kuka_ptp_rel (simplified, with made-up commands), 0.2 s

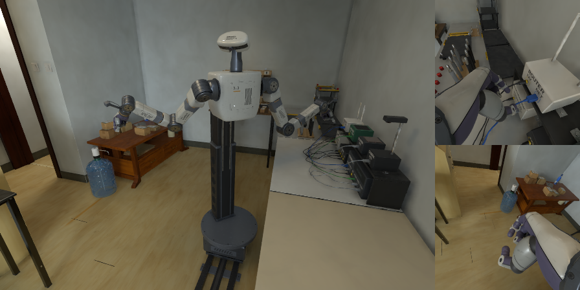R joints -44 15 103 109 8 -105 87, -190 -692 287, 5 -33 -94, -99 -13 0, 11, tips 17 28 106, 17 66 108, 7 43 74, -10 40 66, -21 39 59. L joints 4 25 84 96 -12 -71 64, 124 837 233, 41 46 -79, 74 -67 -1, 15, tips 15 -26 124, 15 -68 126, 7 -43 74, -10 -40 66, -21 -39 59. Torso joints 831. Base. Camera 1206 -669 719, -83 39 -39, 43 90 -1

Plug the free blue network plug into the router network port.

R: PTP_REL {A1 0.01, A2 0.00, A3 -0.02, A4 0.06, A5 -0.02, A6 -0.05, A7 0.02}
R: GRIP(11.6)
L: PTP_REL {A1 -2.23, A2 -3.74, A3 3.70, A4 7.94, A5 3.32, A6 -3.64, A7 -3.23}
L: GRIP(28.7)
L: SET_thumb({thumb_x 0.1, thumb_y 7.1, thumb_z 0.0})
L: SET_index({index_x 0.1, index_y -6.2, index_z -0.1})
